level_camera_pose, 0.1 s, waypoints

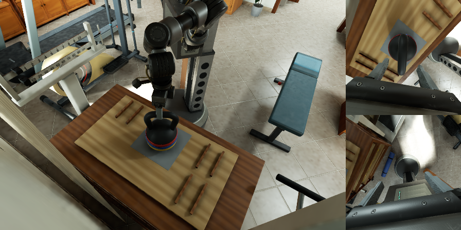R -176 465 1130, 0 100 0, -26 0 97, 110. L -22 588 482, 0 100 0, 17 0 99, 75. Base. Camera 854, 3 79 61, 100 -4 0
R456616532500600500474500597110 L494647371500600500517500599075 B500500500

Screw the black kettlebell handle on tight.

R456616533500600500474500597110 L497638379500600500517500599075 B501500500
